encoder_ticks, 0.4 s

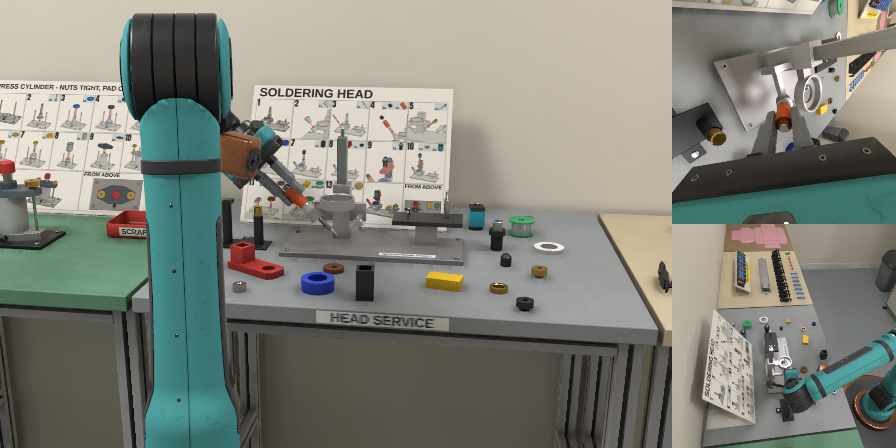R joints -38 3 105 -45 90 -156, 607 223 107, 27 -69 -68, 25 -63 74, 20. Camera -568 -568 468, 82 49 -28, 51 -86 0
1619,2080,3238,1535,3067,268,20

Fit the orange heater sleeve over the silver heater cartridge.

1620,2080,3238,1537,3066,267,30
